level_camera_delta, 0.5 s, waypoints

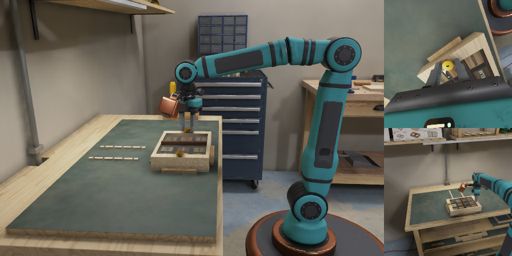R -22 382 1238, 0 100 0, 90 0 -44, 33. Base. Camera 466, 0 29 96, 100 1 0

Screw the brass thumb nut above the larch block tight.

R500500500500365500500
